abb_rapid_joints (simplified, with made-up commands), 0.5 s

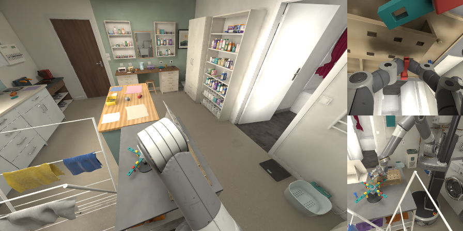R joints -59 39 -20 109 -39 37 19, 543 276 973, 38 -27 -89, 73 67 11, 1, tips 0 -13 175, 30 99 175, 0 12 177, -30 95 176. Torso joints 852. Base. Camera 27 169 1738, 80 12 -58, 14 -99 0
MoveAbsJ [-58.8,38.6,-19.5,109.4,-39.1,36.7,18.5], v10, fine, tool0;
g_MoveTo 1.3;
Set_thumb [0.0,-12.5,175.3];
Set_index [30.3,98.7,175.1];
Set_middle [0.0,12.0,177.5];
Set_ring [-30.3,95.2,176.4];
Set_torso [852.5];
Set_base [0.0,0.0,0.0];

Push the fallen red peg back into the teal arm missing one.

MoveAbsJ [-58.3,40.2,-19.4,109.6,-38.5,33.8,20.2], v30, fine, tool0;
g_MoveTo 0.0;
Set_thumb [0.0,2.7,167.7];
Set_middle [0.0,-12.3,165.0];
Set_ring [-30.3,95.1,176.4];
